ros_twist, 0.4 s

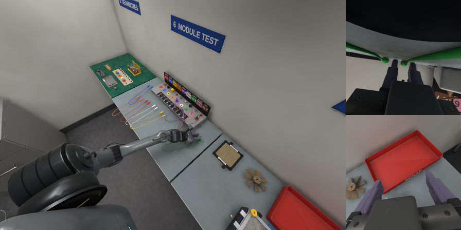R 454 -431 225, 68 -30 -67, -41 -91 0, 94. L 573 214 19, 78 -36 -50, 42 91 0, 25. Base. Head 50 55. Camera 206 56 799, 37 45 -82, 77 -64 0

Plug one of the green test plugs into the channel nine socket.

right_twist: {linear: {x: 0.000, y: 0.000, z: 0.000}, angular: {x: 0.00, y: 0.00, z: 0.00}}
right_gripper: {position: 0.094}
left_twist: {linear: {x: 0.001, y: -0.001, z: 0.000}, angular: {x: 0.00, y: 0.00, z: 0.00}}
left_gripper: {position: 0.000}
cmd_vel: {linear: {x: 0.000, y: 0.000}, angular: {z: 0.000}}
head: {pan: 0.00, tilt: 0.00}
